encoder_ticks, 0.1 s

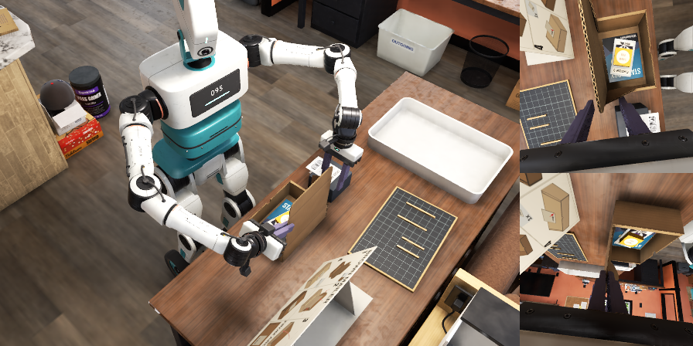R joints 88 33 -103 54 -22 72 87, 574 -90 194, -11 85 -52, -99 -12 1, 5. L joints 100 29 -94 75 -77 87 -38, 548 135 205, 0 -13 -99, -100 -9 1, 52. Torso joints 395. Base. Camera 1129 -709 1408, -48 44 -76, 68 74 0
3053,2425,881,2667,1793,2872,3043,5,3182,2375,976,2906,1174,3038,1616,52,395,0,0,2048

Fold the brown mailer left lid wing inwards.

3055,2431,880,2683,1793,2855,3051,0,3178,2348,979,2880,1175,3034,1618,52,395,0,0,2048
